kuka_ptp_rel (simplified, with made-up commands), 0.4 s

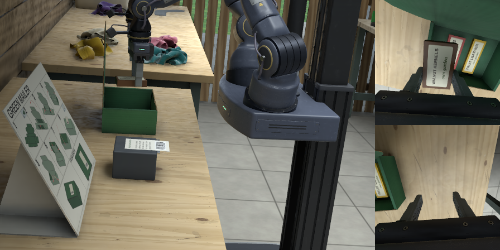R joints 7 26 -8 100 -21 51 0, 453 -330 162, 0 0 -100, -3 -100 0, 61. L joints -66 64 -66 96 42 61 -1, 454 26 164, 0 0 -100, 12 -99 0, 55. Torso joints 533. Base. Camera 566 1884 637, -14 -94 -31, -99 12 9

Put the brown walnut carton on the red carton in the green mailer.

R: PTP_REL {A1 -0.06, A2 -0.01, A3 0.00, A4 0.01, A5 -0.03, A6 0.03, A7 0.07}
L: PTP_REL {A1 3.21, A2 8.58, A3 8.75, A4 -3.04, A5 4.28, A6 -7.66, A7 -2.96}
L: GRIP(50.9)
